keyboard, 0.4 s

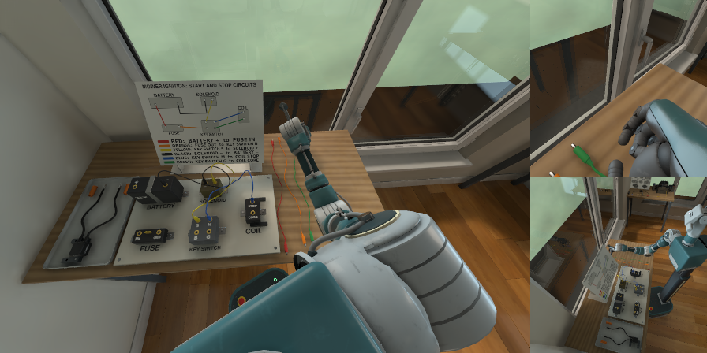R 132 601 594, -25 89 38, 89 6 45, 9, tips 17 30 106, 18 65 108, 7 43 74, -10 40 66, -21 39 59. Base. Head -29 57. Camera 645, 0 84 54, 100 0 0

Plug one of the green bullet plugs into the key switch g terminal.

> a14 f15 w22 q1 x4 thumb 1 3 -1 index 1 -3 -1
